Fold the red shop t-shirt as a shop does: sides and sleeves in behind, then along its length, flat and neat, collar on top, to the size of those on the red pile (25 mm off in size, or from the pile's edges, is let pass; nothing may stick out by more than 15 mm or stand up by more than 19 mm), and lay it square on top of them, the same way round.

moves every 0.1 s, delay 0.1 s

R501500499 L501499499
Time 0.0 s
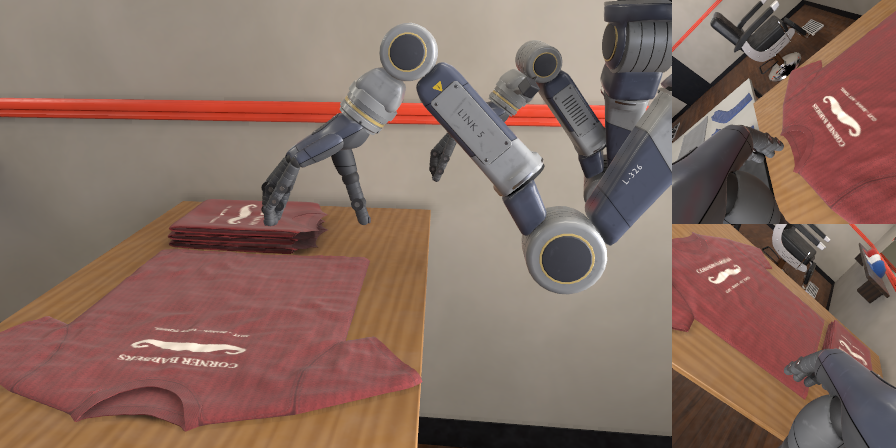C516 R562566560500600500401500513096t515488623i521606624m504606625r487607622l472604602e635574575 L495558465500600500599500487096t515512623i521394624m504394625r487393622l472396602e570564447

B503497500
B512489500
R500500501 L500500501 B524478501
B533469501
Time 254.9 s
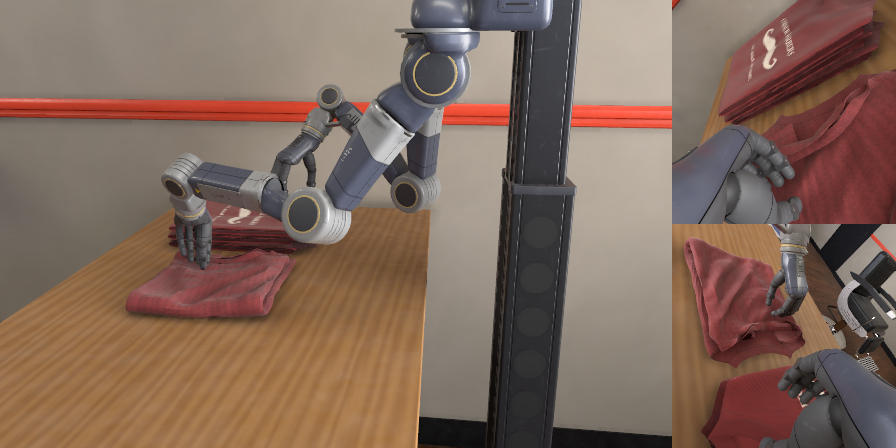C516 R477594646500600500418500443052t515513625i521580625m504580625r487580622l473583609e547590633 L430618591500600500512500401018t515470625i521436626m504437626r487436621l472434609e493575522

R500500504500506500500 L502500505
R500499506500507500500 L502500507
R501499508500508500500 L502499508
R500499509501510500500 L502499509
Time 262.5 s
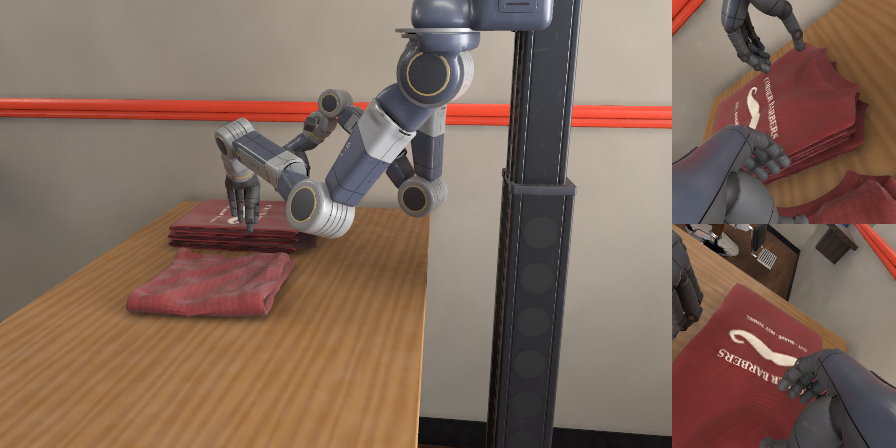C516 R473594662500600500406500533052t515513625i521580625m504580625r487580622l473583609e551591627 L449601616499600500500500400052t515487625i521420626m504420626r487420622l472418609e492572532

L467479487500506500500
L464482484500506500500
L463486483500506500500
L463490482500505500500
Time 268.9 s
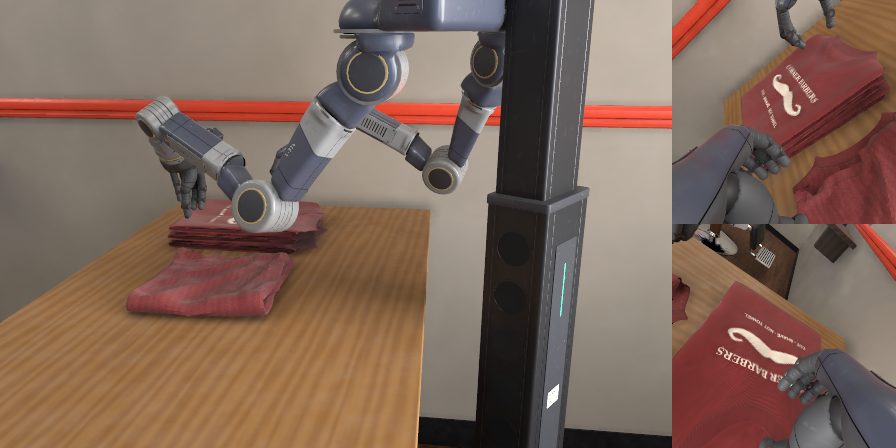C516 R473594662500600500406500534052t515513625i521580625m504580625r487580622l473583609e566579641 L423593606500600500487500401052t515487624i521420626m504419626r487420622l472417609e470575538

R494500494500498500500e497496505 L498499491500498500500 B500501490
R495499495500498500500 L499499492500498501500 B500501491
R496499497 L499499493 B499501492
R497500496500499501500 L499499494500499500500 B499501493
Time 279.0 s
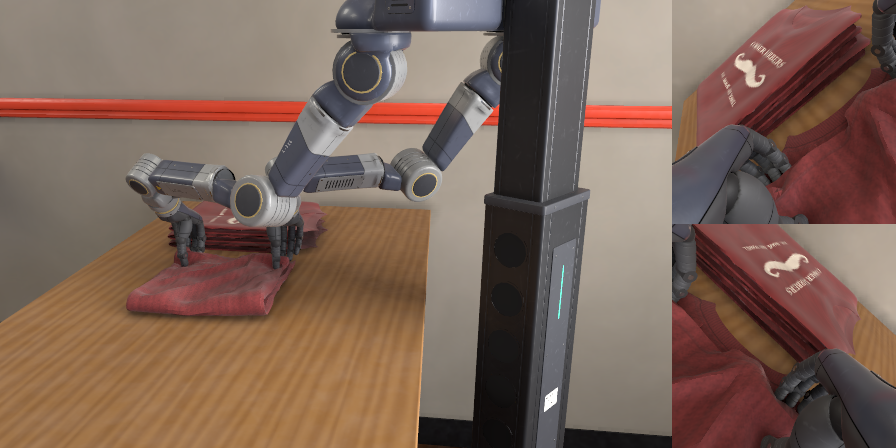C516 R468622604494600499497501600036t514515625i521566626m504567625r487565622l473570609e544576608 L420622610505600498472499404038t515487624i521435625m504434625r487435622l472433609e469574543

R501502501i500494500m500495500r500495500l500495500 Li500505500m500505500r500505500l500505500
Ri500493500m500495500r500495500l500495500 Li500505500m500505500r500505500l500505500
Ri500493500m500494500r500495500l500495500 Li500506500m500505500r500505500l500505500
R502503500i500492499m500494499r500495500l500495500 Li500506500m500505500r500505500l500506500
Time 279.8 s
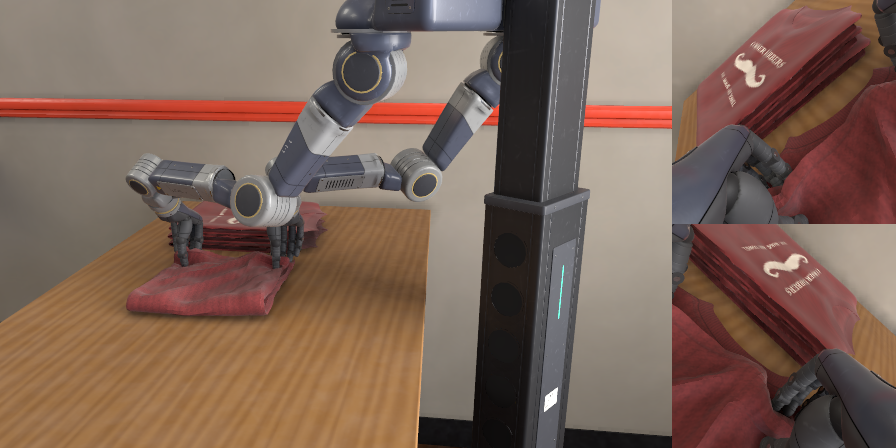C516 R468622604494600499497501600025t515514625i521552626m504556625r487552622l473557610e544576608 L420622610505600498472499404025t515487625i521448626m504446626r487447622l472447609e469574543

R501503500m500495500r500495500l500494500 Lm500505500r500506500l500504500
Rm500494500l500494500 Li500503499m500506500
Rm500495500 Lt501484499i499503499m500502499
Rt500511499i499502501m500499499 Lt502469494i499510496m500505496
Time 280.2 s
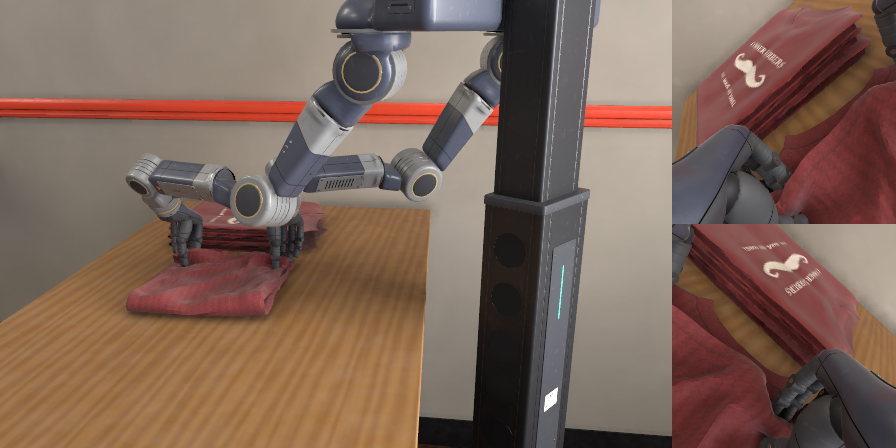C516 R468622604494600499497501600020t515514625i522548624m504550626r487548622l473549610e544576608 L420622610505600498472499404017t515485625i521453624m504452625r487453622l472451609e469574543

R501502499t501527495i499494498m500496497 Lt504456487i498516492m501508494
Rt503539489i498487494m501492495 Lt504459485i498517491m501510495
Rt504542485i498481491m501489495 Lt503463486i497517491m501510497
Rt504538485i497481490m501489495
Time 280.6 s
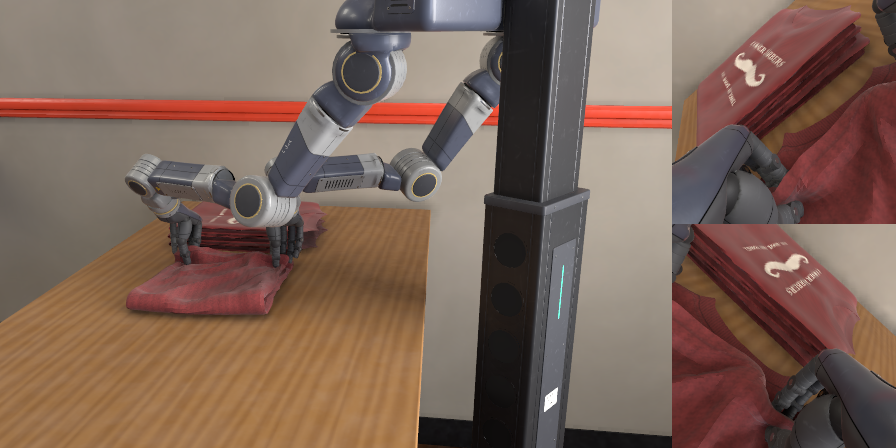C516 R468622604494600499497501600006t515527624i521548625m504549625r487548622l473549610e544576608 L420622610505600498472500404004t516474624i521455624m505455624r487453622l472451609e469574543

Rm501489495 L503505500t504462485m500508496
R502503501t504538484i497480489m502488494 Lt504461484
Rt505539484
hold
Ri497480490 L502504500
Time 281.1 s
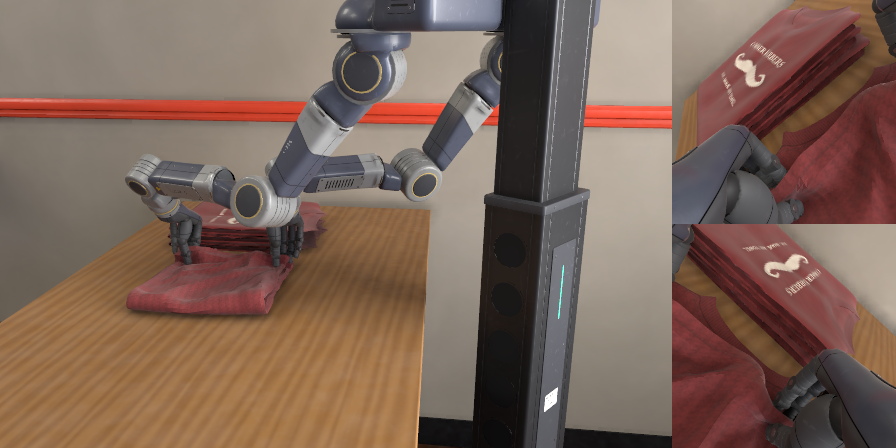C516 R468622604494600499497501600006t515528624i522548625m503549626r487548622l473549610e544576608 L420622610505600498472500404003t516473624i521454624m504455624r487453622l472451609e469574543

hold
hold
Rt504539483i497479489 L503505500
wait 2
R501502501
hold
R502503501
L502504500
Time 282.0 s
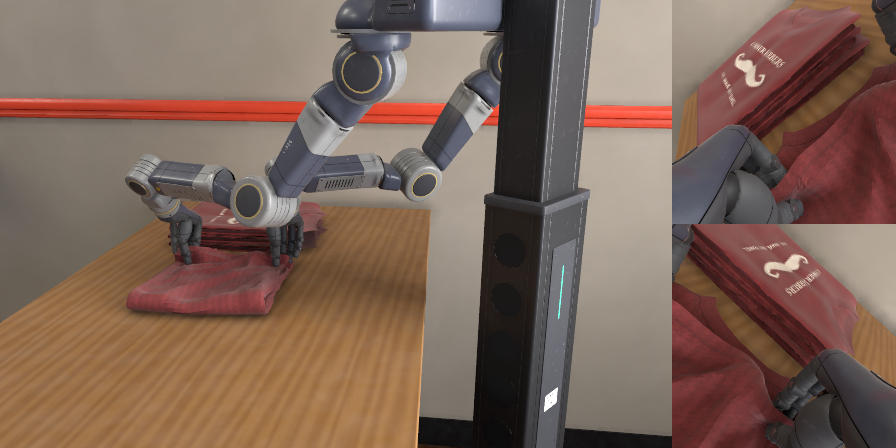C516 R468621604494600499497501600006t515528624i521548625m503549626r487548622l473549610e544576608 L420622610505600498472500404003t516473624i521454624m504455624r487453622l472451609e469574543

hold
hold
R501503501
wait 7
R502500500 L502502499
R502497498 L502499497
R501495496 L502495495
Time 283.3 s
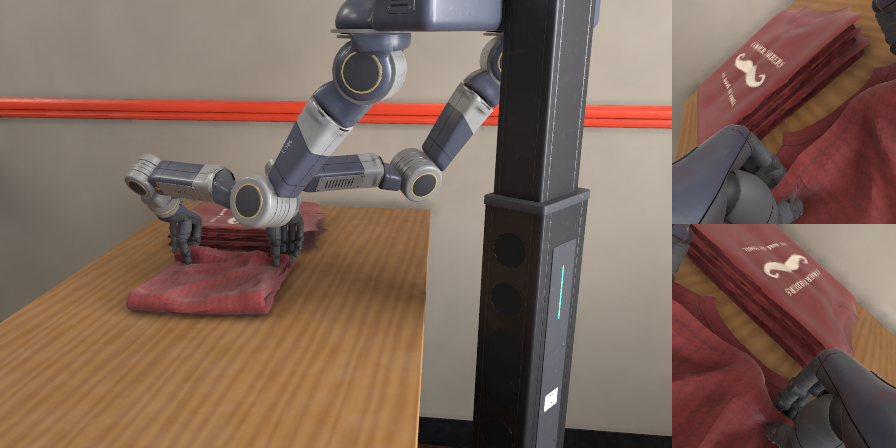C516 R468621604494600499497501600005t515528624i521548625m503549626r487548622l473549610e543576608 L420622610505600498472500404003t516472624i521454624m504455624r487453622l472451609e469574543

R501491494 L501492494
R501488493 L500489493
R501487492 L500487492
R501487492 L500487492
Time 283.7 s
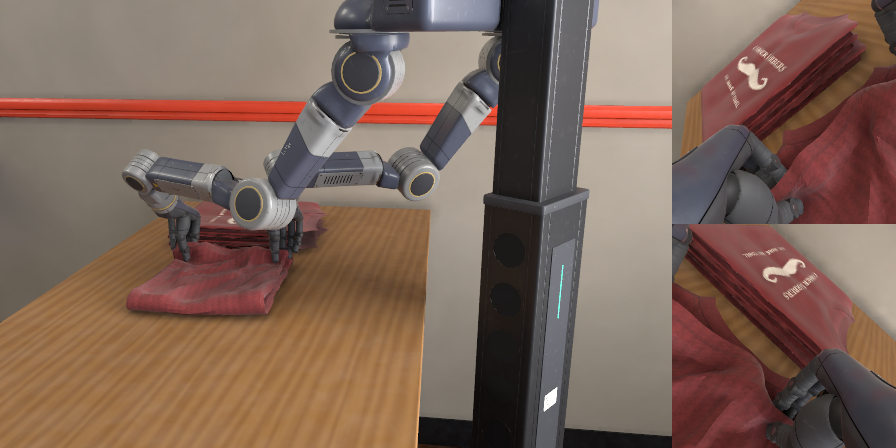C516 R468616600494600499497500600005t515528624i521548625m503549626r487548622l473549610e542575607 L420617606505600499472500404003t516472624i521453624m504455624r487453622l472451609e469574541

R501488493 L500487493
R501489494 L500488494
R501489494 L500489494
R501491494 L500490495
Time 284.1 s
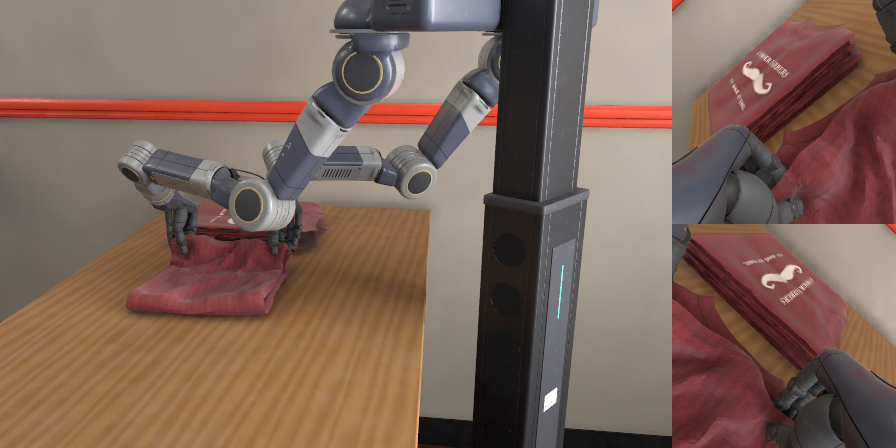C516 R468611598494600499497500600005t515528624i521548625m503549626r487548622l473549610e540573606 L419612603505600499472500404003t516472624i521453624m504455624r487453622l472451609e469574540

R501493495 L500492496
R501496498
hold
hold
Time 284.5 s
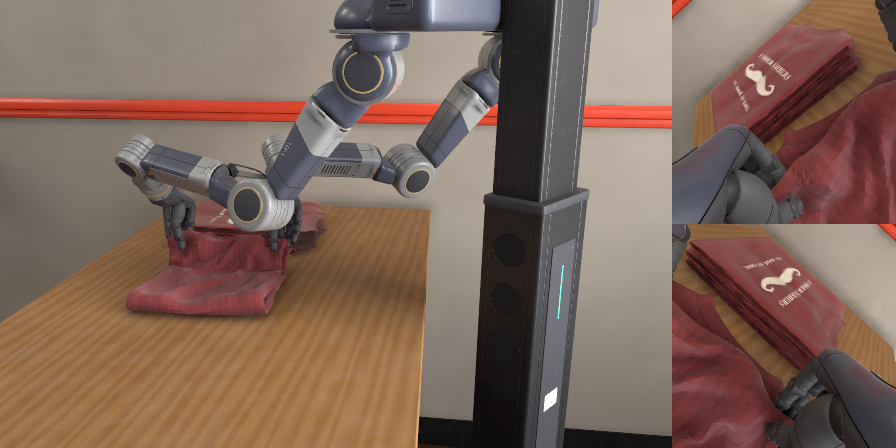C516 R467610597494600499497501600005t515528624i521548625m503549626r487548622l473549610e540573605 L419611603505600499472500404003t516472624i521453624m504455624r487453622l472451609e468574540

L502499500
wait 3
R501499500 L501499500
R501495500e499495500 L501495500e499495500
R502490500e499490500 L501490500e499490500
R502485500e499485501 L501485499e499484500
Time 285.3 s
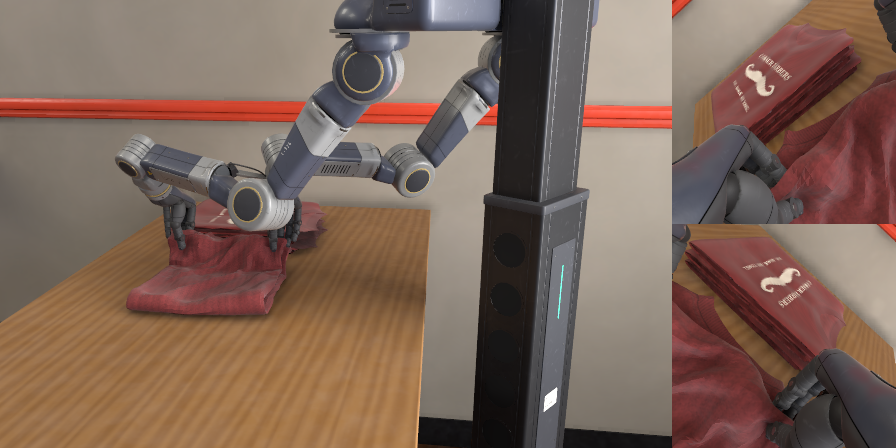C516 R467608597494600499497500600005t515528624i521548625m503549626r487548622l473549610e540571605 L419609603505600499472500404003t516472624i521453624m504455624r487453622l472451609e468572539

R502481500e499481500 L502481499e499481500
R501477500e498478500 L502476500e499478501
R501473500e498477500 L502472500e498477501
R502475500e499478500 L501475500e498477501
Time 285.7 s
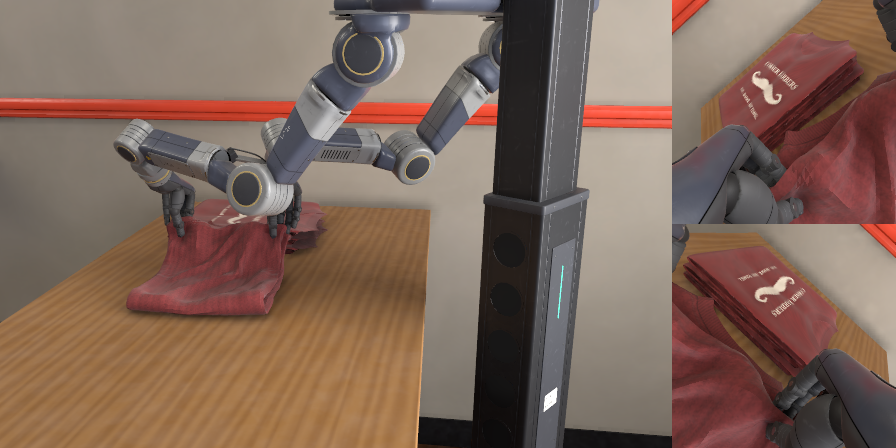C516 R467600597494600499497500600005t515528624i521548625m503549626r487548622l473549610e539562605 L419601603505600499472500404003t516472624i521453624m504455624r487453622l472451609e468563539

R502479500e499479500 L501479500e499478501
R502481500e499479500 L502480500e499479501
R501479500e499479500 L502479500e499479501
R501478500e499479500 L501478500e498478501
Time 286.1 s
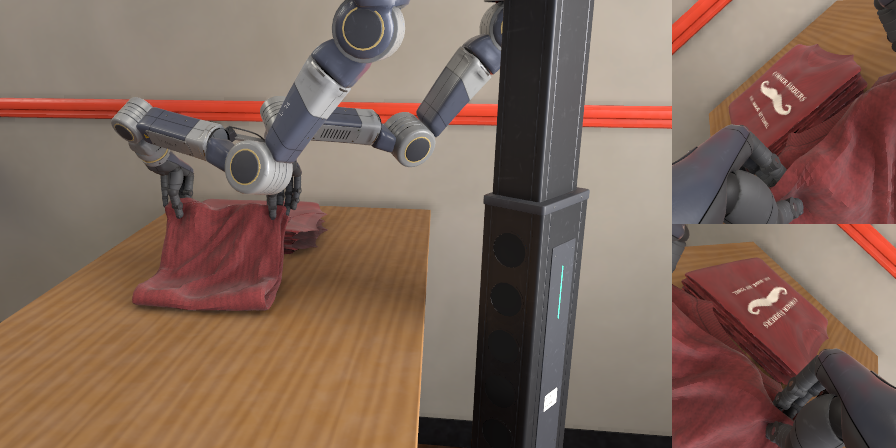C516 R467590597494600499497500600005t515528624i521548625m503549626r487548622l473549610e539553605 L419591603505600499472500404003t516472624i521453624m504455624r487453622l472451609e468554539

R502479500e499479500 L501479500e498478501
R502479500e499479500 L502479500e499478501
R502479500e499479500 L502478500e499478501
R501480500e499479499 L502479500e499478501
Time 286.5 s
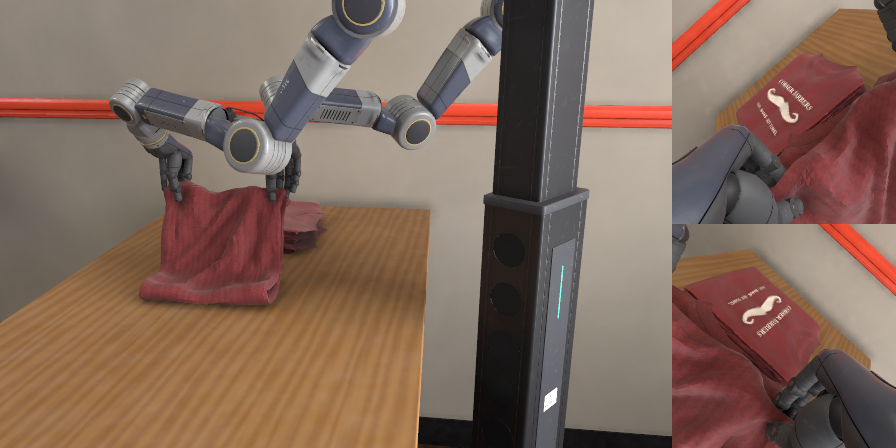C516 R467581597494600499497500600005t515528624i521548625m503549626r487548622l473549610e539543605 L419582603505600499472500404003t516472624i521453624m504455624r487453622l472451609e468545539

R501480500e499479499 L502479500e499478501
R502478500e499478500 L502478500e498478501
R502478500e499478500 L501478500e498478501
R502478500e499479500 L501478500e498478501
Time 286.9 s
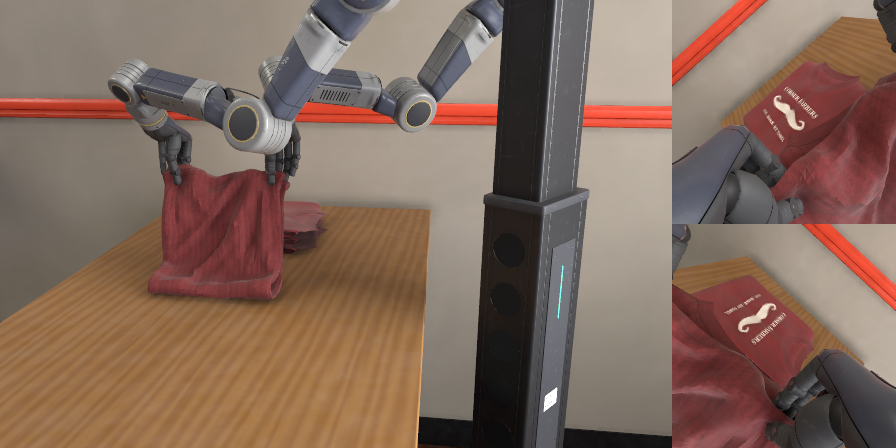C516 R467571597494600499497500600005t515528624i521548625m503549626r487548622l473549610e539534605 L419573603506600499472500404003t516472624i521453624m504455624r487453622l472451609e468536539

R502479500e499479500 L502478500e499479501
R502480500e499479500 L502479500e499479501
R501480500e499479500 L502480500e499479501
R501481500e499479500 L502480500e499479500
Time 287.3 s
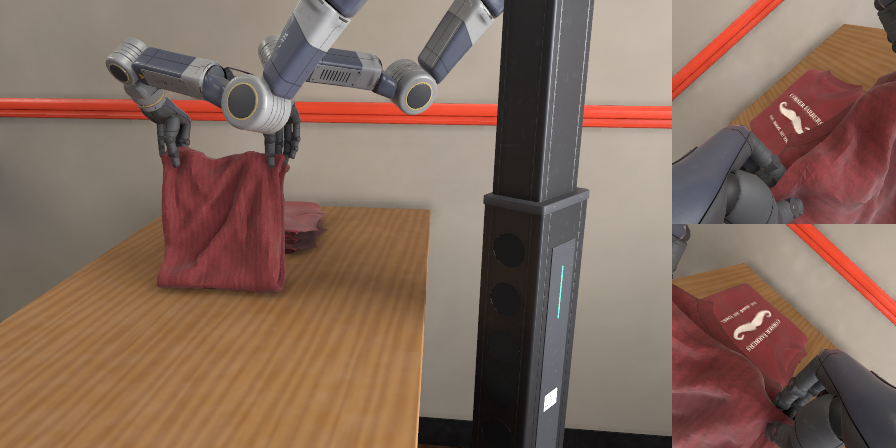C516 R467563597494600499497500600005t515528624i521548625m503549626r487548622l473549610e539525605 L419564603505600499472500404003t516472624i521453624m504455624r487453622l472451609e468527539

R502483500e500480500 L502483500e499479500
R502488500e501483500 L501488500e500482501
R502493500e500490500 L501493499e499490501
L502497500
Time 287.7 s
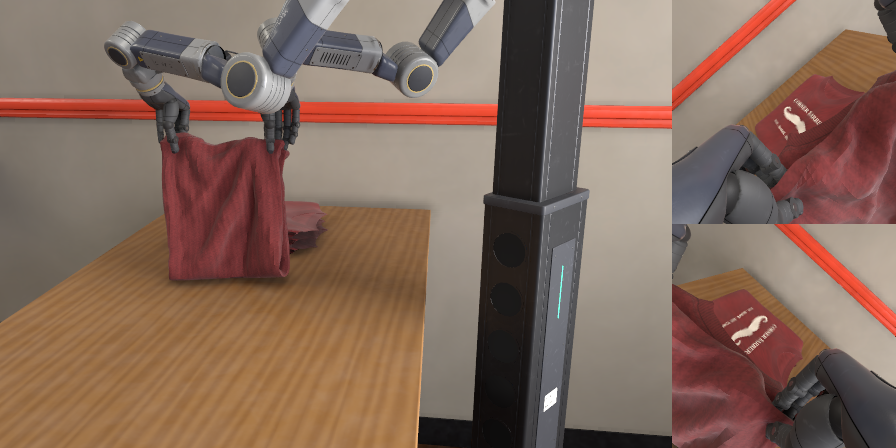C516 R467557597494600499497500600005t515528624i521548625m503549626r487548622l473549610e540519605 L419558603506600499472500404003t516472624i521453625m504455624r487453622l472451609e469520539

hold
hold
hold
hold
